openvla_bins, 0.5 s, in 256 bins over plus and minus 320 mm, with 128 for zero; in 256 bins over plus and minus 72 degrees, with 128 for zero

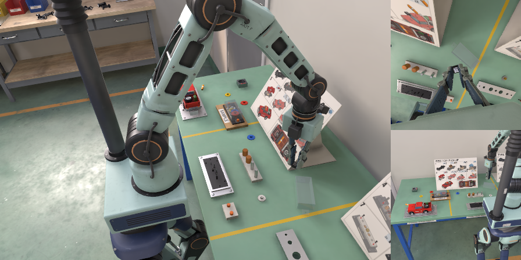R 320 98 932, 10 77 63, 71 39 -59, 17. Base. Camera 835, -9 -77 -63

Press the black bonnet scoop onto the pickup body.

104 104 161 126 111 114 0 128 128 128
